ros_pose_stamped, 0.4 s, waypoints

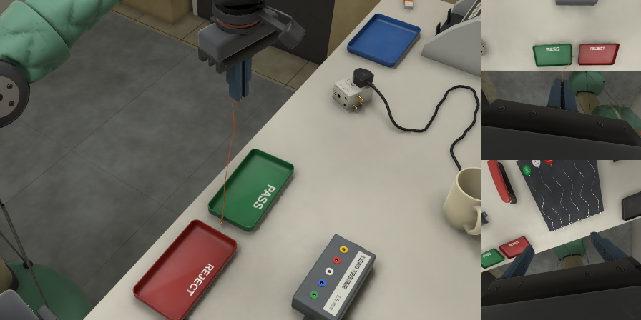R 641 3 301, 0 0 -100, 0 -100 0, 110. L 483 482 288, 0 0 -100, -8 -100 0, 4. Camera 906 37 820, -45 48 -75, 73 68 0
right_pose: {position: {x: 0.6411, y: 0.0035, z: 0.3009}, orientation: {x: 1.000, y: 0.000, z: -0.001, w: 0.001}}
right_gripper: {position: 0.1100}
left_pose: {position: {x: 0.4830, y: 0.4825, z: 0.2884}, orientation: {x: 0.999, y: -0.038, z: 0.000, w: 0.002}}
left_gripper: {position: 0.0038}

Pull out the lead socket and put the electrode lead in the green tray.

right_pose: {position: {x: 0.6411, y: 0.0036, z: 0.3007}, orientation: {x: 1.000, y: 0.000, z: -0.001, w: 0.002}}
left_pose: {position: {x: 0.4645, y: 0.5268, z: 0.2788}, orientation: {x: 0.999, y: -0.038, z: -0.001, w: 0.000}}
left_gripper: {position: 0.0003}
